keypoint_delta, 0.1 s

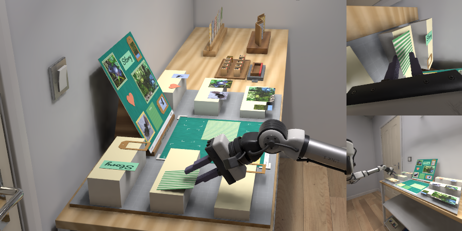R 31 656 1103, -82 54 18, -53 -84 12, 24. Base. Camera 746, -1 41 91, 100 3 0

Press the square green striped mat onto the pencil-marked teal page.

R495478502
